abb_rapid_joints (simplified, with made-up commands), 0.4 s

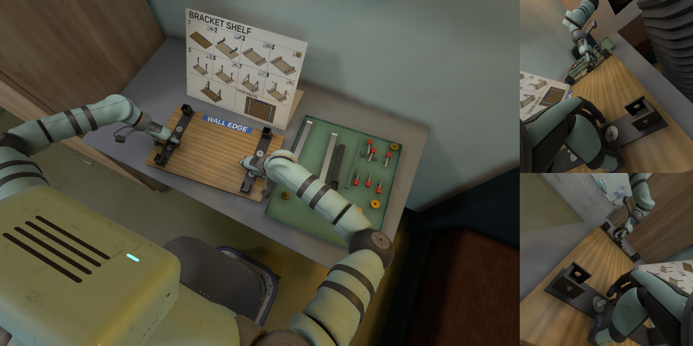R joints 68 33 -71 94 87 -51 0, 458 51 25, 5 6 -100, 13 99 6, 22, tips 13 15 91, 14 61 92, 5 37 61. L joints 31 84 -44 98 136 -61 -48, 413 363 26, -10 -2 -99, -38 92 2, 20, tips 14 -16 90, 14 -61 91, 5 -37 62. Torso joints 232. Base. Camera 191 -162 833, 31 22 -92, 46 -89 -5
T_ROB_R: MoveAbsJ [68.0,33.2,-70.9,93.7,86.7,-51.3,0.1], v10, fine, tool0;
T_ROB_R: g_MoveTo 21.6;
T_ROB_R: Set_thumb [13.1,14.5,90.5];
T_ROB_R: Set_index [13.8,60.8,91.7];
T_ROB_R: Set_middle [5.2,36.7,61.4];
T_ROB_L: MoveAbsJ [31.1,84.3,-44.4,97.6,136.4,-60.6,-47.9], v10, fine, tool0;
T_ROB_L: g_MoveTo 20.4;
T_ROB_L: Set_thumb [13.9,-16.0,90.5];
T_ROB_L: Set_index [13.8,-61.4,90.9];
T_ROB_L: Set_middle [5.2,-36.6,61.9];
Set_torso [231.7];
Set_base [0.0,0.0,0.0];

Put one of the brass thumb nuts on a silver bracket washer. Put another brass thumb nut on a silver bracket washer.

T_ROB_R: MoveAbsJ [69.7,40.6,-68.8,99.9,93.2,-54.2,-1.3], v150, fine, tool0;
T_ROB_R: g_MoveTo 18.8;
T_ROB_R: Set_thumb [14.2,17.1,90.5];
T_ROB_R: Set_index [13.8,60.9,91.6];
T_ROB_R: Set_middle [5.2,36.7,61.9];
T_ROB_L: MoveAbsJ [36.2,88.1,-47.1,112.2,120.2,-48.6,-23.5], v200, fine, tool0;
T_ROB_L: g_MoveTo 17.1;
T_ROB_L: Set_thumb [13.7,-18.6,90.3];
T_ROB_L: Set_index [14.0,-60.6,91.7];
T_ROB_L: Set_middle [5.2,-36.7,62.5];
Set_base [0.0,0.1,0.0];
